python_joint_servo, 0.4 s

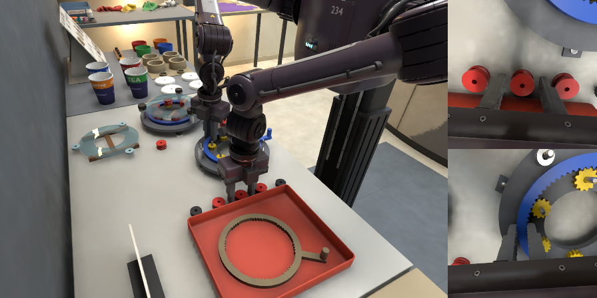R joints 106 22 -117 105 -66 9 -39, 440 -69 48, 0 0 -100, -50 87 0, 13. L joints 105 35 -124 105 -62 5 68, 458 165 14, 0 0 -100, -100 -1 0, 46. Torso joints 716. Base. Camera 714 591 519, -35 -73 -59, -90 43 1
right.servo_j([1.845, 0.378, -2.048, 1.827, -1.147, 0.149, -0.675])
right.gripper.move(0.013)
left.servo_j([1.827, 0.611, -2.168, 1.828, -1.083, 0.087, 1.184])
left.gripper.move(0.046)
torso.move(0.716)
base.move(0.000, 0.000, 0.000)

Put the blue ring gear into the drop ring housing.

right.servo_j([1.840, 0.375, -2.051, 1.822, -1.144, 0.146, -0.677])
right.gripper.move(0.030)
left.servo_j([1.827, 0.610, -2.168, 1.826, -1.083, 0.089, 1.183])
left.gripper.move(0.016)
